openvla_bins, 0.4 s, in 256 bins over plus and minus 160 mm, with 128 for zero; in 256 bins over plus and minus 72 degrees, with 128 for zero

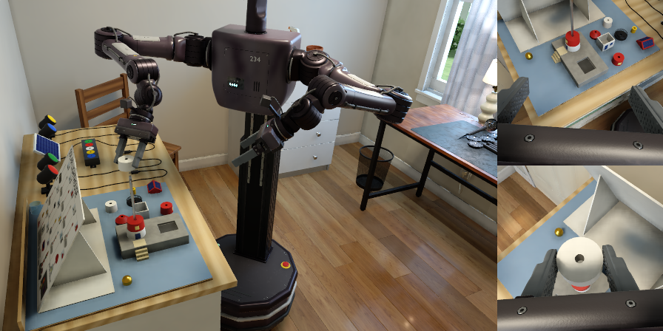R -351 -12 1141, -24 94 -23, -95 -19 23, 48. L -20 -36 1098, -80 47 39, 16 -45 88, 110. Base. Camera 879, 5 -87 -50

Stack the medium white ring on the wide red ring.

133 142 129 128 136 133 87 128 128 128 128 128 128 255 128 128 128
